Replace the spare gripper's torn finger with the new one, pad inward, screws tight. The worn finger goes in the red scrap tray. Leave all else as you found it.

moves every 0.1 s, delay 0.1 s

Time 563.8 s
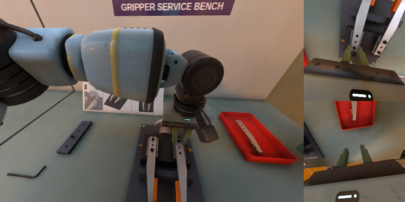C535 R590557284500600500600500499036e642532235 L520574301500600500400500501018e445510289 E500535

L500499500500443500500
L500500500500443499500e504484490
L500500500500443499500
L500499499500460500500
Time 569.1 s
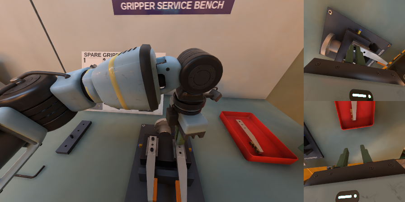C535 R590556283500600500600500499036e642532235 L520573301500600500513499401008e445532296 E500535

hold
L499500500500478501510
L499500500500456501500e501494499
L500500500500448500500
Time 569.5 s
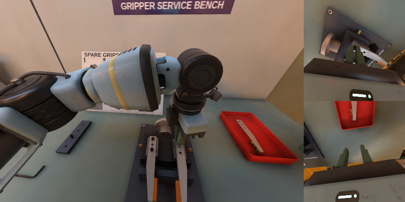C535 R590556283500600500600500499036e642532235 L520573301500600500525500403012e445532296 E500535

L501500500500447500500e498491498
L500500500500447500500
L500499500500447500500
L500499500500447500500
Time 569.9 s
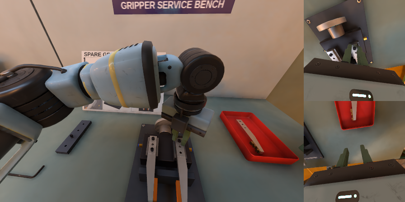C535 R590556283500600500600500499036e642532235 L520572301500600500586500450018e444528295 E500535

L500500500500448500500e499491498
L500500500500448500500
L500500500500447500500
L500500500500447500500e500492498
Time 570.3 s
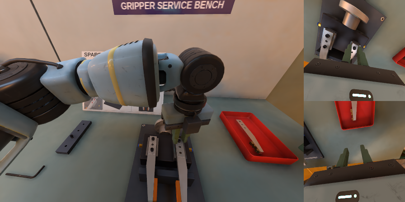C535 R590556283500600500600500499036e642532236 L520573301500600500597500526018e444525295 E500535

L500499500500447500500e500489497
L500500500499448499500
L500500500499451499500e499490497
L500500500500469500500
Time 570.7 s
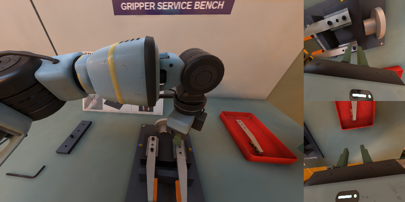C535 R590556283500600500600500499036e642532236 L520573301500600500548500587018e444522294 E500535

hold
hold
hold
L500500500500522500482
